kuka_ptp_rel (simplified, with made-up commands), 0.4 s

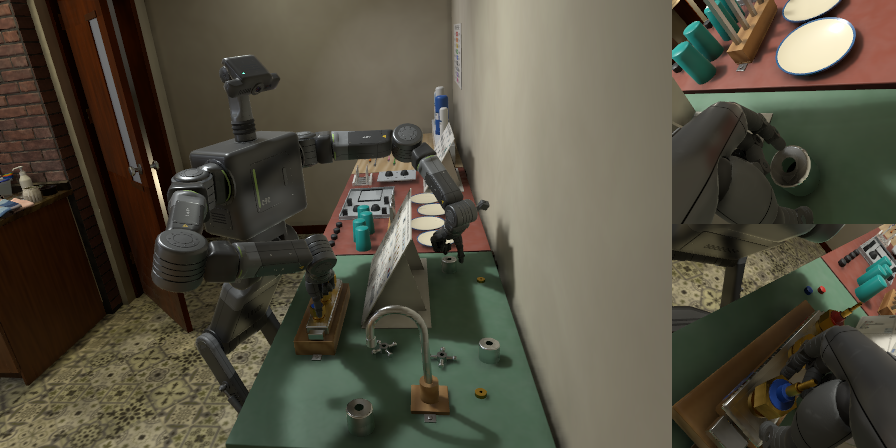R joints 82 48 -104 116 113 -61 -78, 278 -120 112, 1 0 -100, -69 72 0, 28, tips 15 17 124, 15 77 125, 6 43 78, -10 40 64, -22 39 58. L joints 90 36 -126 73 -84 93 10, 442 383 63, 9 17 -98, 88 -47 0, 40, tips 15 -9 124, 15 -85 125, 6 -44 74, -10 -40 66, -21 -39 60. Torso joints 373. Base. Camera 978 -912 747, -57 74 -36, 81 57 -11

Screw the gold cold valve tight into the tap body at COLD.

R: PTP_REL {A1 1.23, A2 -14.52, A3 -0.70, A4 -7.29, A5 0.09, A6 -22.38, A7 -29.94}
R: GRIP(28.5)
R: SET_middle({middle_x -0.9, middle_y 0.3, middle_z 2.1})
L: PTP_REL {A1 -0.06, A2 -0.07, A3 0.01, A4 -0.08, A5 0.01, A6 -0.01, A7 0.01}
L: GRIP(40.4)
